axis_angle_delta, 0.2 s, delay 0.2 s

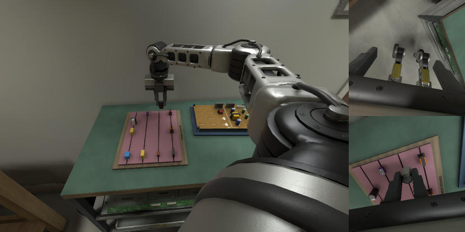R 485 -443 903, 0 0 -100, -78 -63 0, 20. L 388 113 1022, 0 0 -100, 0 -100 0, 110. Base. Head -50 40. Camera 95 -65 1275, 49 -59 -64, -77 -64 0

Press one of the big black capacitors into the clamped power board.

right position: -8.2 -4.9 1.4; rotation: 0.01 0.01 -1.00 31.8; gripper: 0.0
left position: 0.0 0.0 0.0
base: 0.0 0.0 0.0
